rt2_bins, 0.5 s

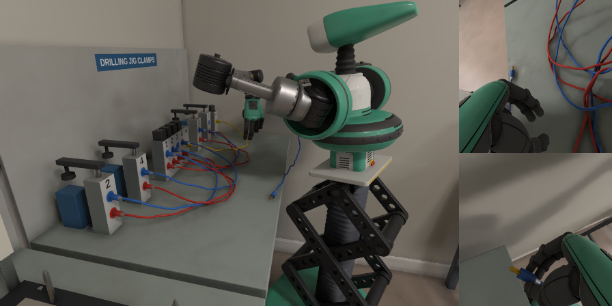R 421 -328 974, 28 18 -94, -38 -88 -28, 8, tips 15 35 124, 23 59 125, 6 58 124, -10 42 56, -22 42 51. L 343 141 1006, 22 -14 -96, 69 -67 26, 25, tips 15 -27 124, 24 -67 125, 6 -67 125, -10 -40 66, -21 -39 59. Base. Camera -299 934 1310, 64 -69 -35, -73 -68 0

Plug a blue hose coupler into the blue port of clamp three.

0 136 95 150 140 101 188 255 128 128 128 128 128 128 128 128 128 128 128 128 128 128 128 128 128 128 128 128 128 190 128 128 128 128 128 128 128 128 128 128 128 128 128 128 128 128 128 128
